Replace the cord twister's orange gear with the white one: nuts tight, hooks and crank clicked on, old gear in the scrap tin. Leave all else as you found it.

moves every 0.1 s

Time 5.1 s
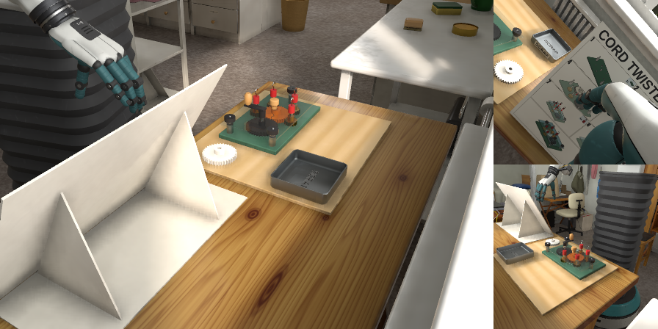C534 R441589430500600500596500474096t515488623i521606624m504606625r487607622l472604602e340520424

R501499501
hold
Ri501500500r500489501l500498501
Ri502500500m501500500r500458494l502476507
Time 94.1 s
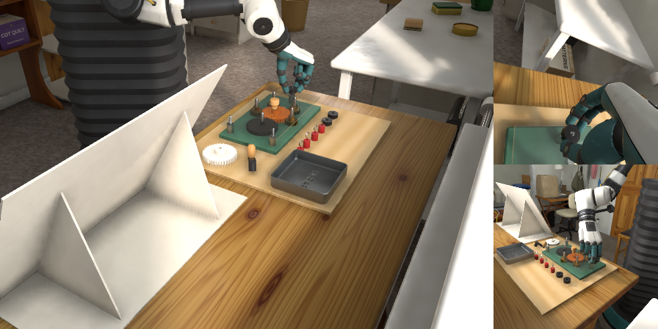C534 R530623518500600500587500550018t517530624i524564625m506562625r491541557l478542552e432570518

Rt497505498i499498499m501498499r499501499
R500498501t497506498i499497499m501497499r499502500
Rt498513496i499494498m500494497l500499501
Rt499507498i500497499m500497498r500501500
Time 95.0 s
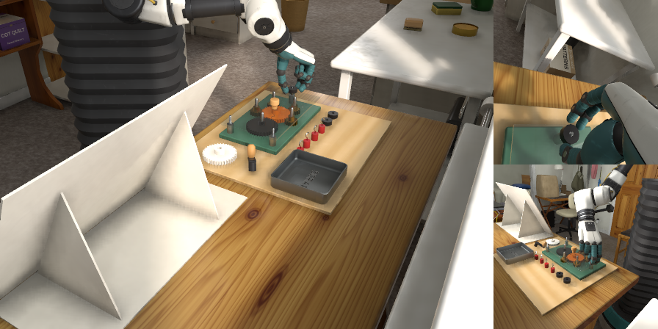C534 R531623518500600500587500550030t516525624i524569625m506569625r490541558l478542552e433569518

R512500499m500504500r500499503l501498505
R516499499r500499506l500499503
R517499502t499501500l501498504
R519498507r500500504l501499503
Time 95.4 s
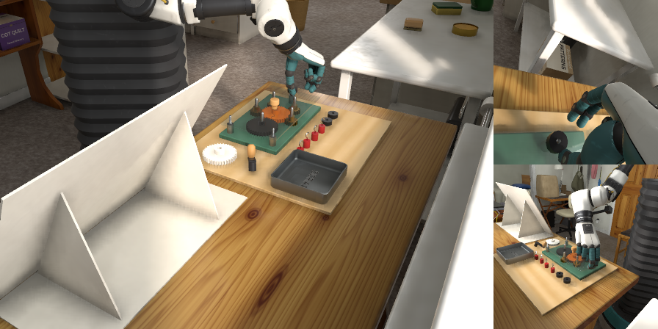C534 R537624517500600500587500550037t514519624i524570625m506571625r490540564l478539557e439569520

R514498514t500504500l501499503
R508498520t501506500r500500501
R497498521t503506500r500500501
R488498519t505505500l500500501
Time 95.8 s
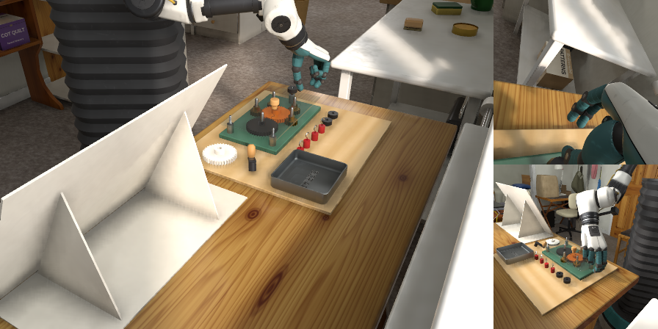C534 R540623524500600500587500550030t513526624i524570625m506571625r490540566l479539559e443570526

R481499509t504501500
R479500499t503498500
R484499489t500497500
R490500482t498494501
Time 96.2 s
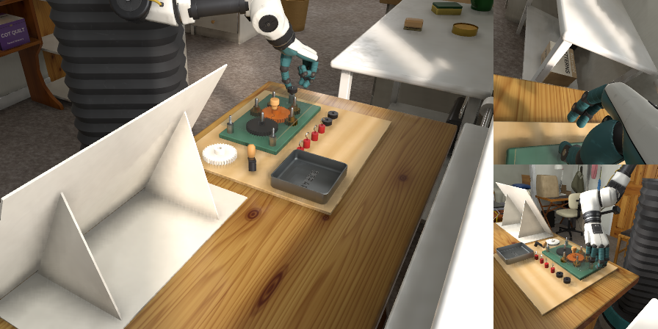C534 R533623523500600500587500550029t519527624i524570625m506571625r490540566l479539560e435571524

R501498481t497494501
R511498483t493494501
R519498491t491497500
R522498501t491502499
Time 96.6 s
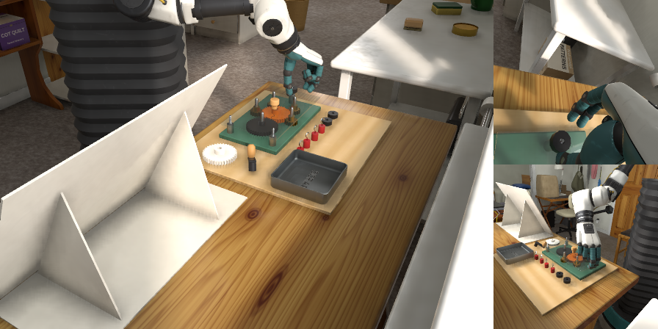C534 R536624517500600500587500549040t515516625i524570625m506571625r490540566l479539560e438569520

R518498512t494506499
R510498520t498507499
R498498521t501506499
R488498517t504504500
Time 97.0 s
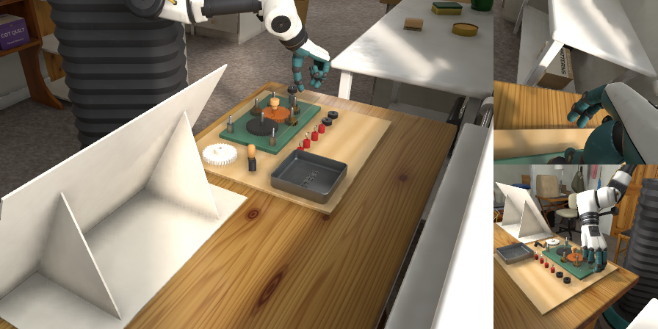C534 R540623524500600500587500550031t509525623i524570625m506571625r490540566l479539560e442570526

R481499509t506501501
R479499499t506497501
R482500489t505494501
R489500482t503491502
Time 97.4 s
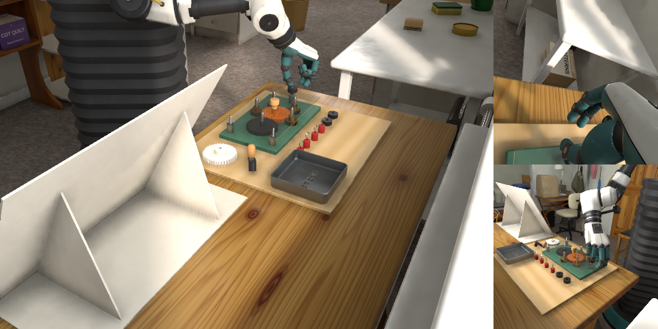C534 R533623524500600500587500550026t520530623i524570625m506571625r490540566l479539560e435571524

R500500479t499489502
R511500482t495489501
R519499490t491493500
R521498501t490500500
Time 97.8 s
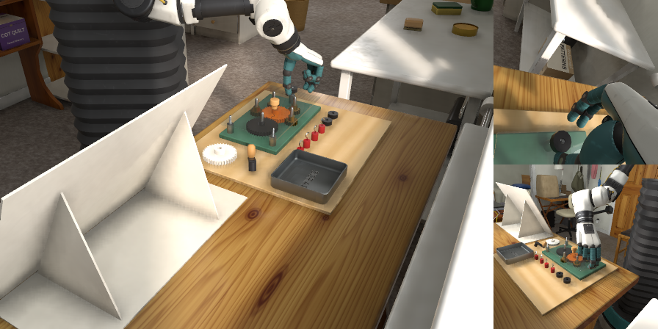C534 R536624518500600500587500549043t517513625i524570625m506571625r490540566l479539560e439569520

R517497512t493505500
R510497519t496509499
R500498521t501511499
R489498519t506511500
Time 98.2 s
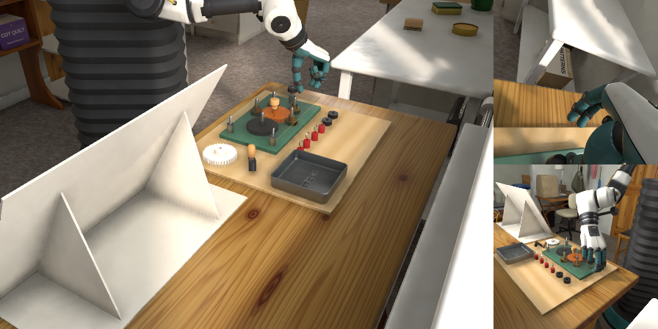C534 R540623523500600500587500550033t506523623i524570625m506571625r490540566l479539560e442570525

R481499512t510507500
R477500501t510500501
R482500489t508495501
R490500481t504493502
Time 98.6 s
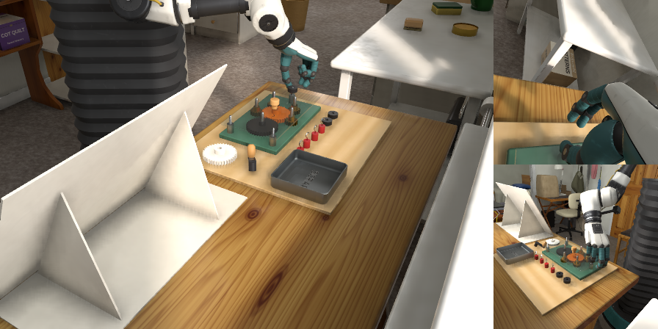C534 R533623523500600500587500550027t520529623i524570625m506571625r490540566l479539560e435571524

R501499480t501493501
R511499483t496493501
R519498490t491495501
R522498500t490500500
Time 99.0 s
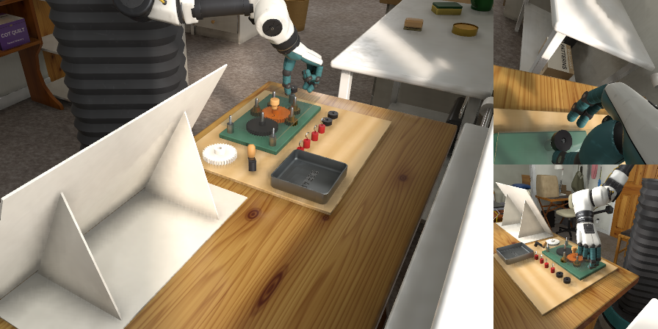C534 R536624517500600500587500549042t518514625i524570625m506571625r490540566l479539560e438569520

R518498512t491506499
R511497520t495509499
R500497522t500511499
R489498519t505510499
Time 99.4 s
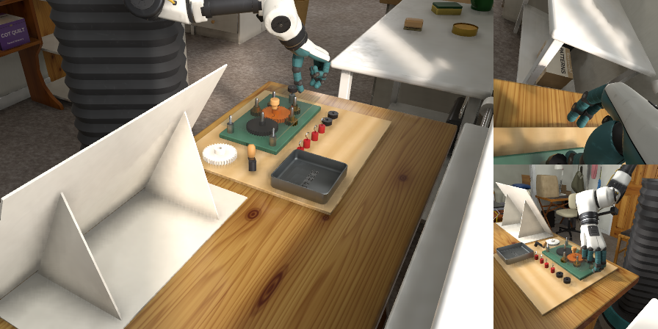C534 R540623523500600500587500550031t506525623i524570625m506571625r490540566l479539560e442570525

R481499512t509506500
R478500501t509499501
R482500490t507495502
R489501482t504492502
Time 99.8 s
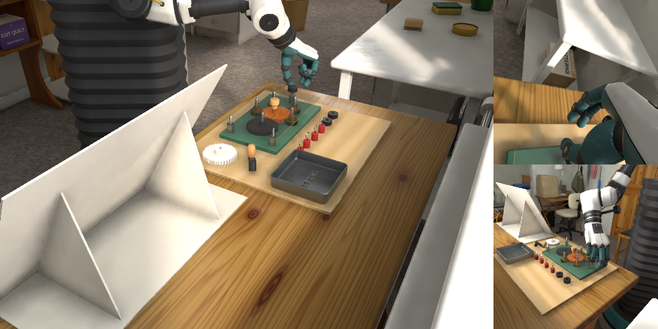C534 R533623524500600500587500550025t520532623i524570625m506571625r490540566l479539560e435571524

R500500479t500490502
R510500482t496490501
R519498491t493495500
R522498503t494501500
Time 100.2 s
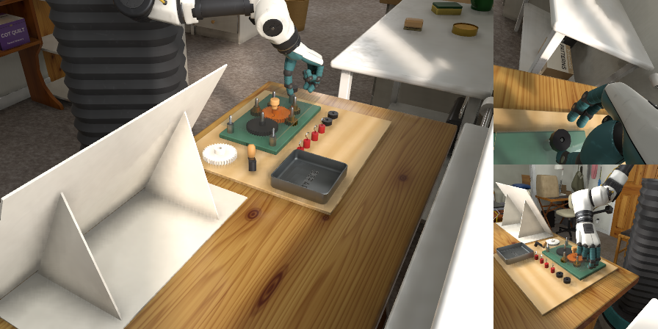C534 R537624517500600500587500549039t515517625i524570625m506571625r490540566l479539560e438569520

R517498513t497503500
R509498520t500505500
R497499521
R487499518t504503500
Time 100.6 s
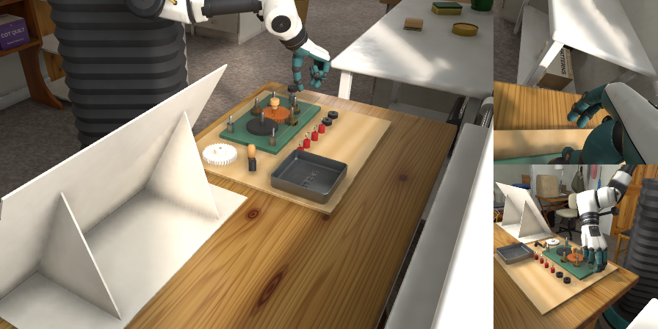C534 R540623524500600500587500550031t512525624i524570625m506571625r490540566l479539560e443570526

R480499509t504500500
R478499499t503497500
R482499488t501496500
R489499481t500496500
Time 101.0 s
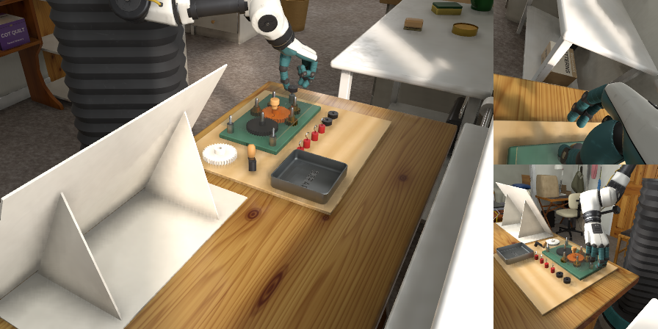C534 R532623523500600500587500549033t517523624i524570625m506571625r490540566l479539560e435571523

R497499479t498497500
R502498483
R501498492
R496498502t499501500
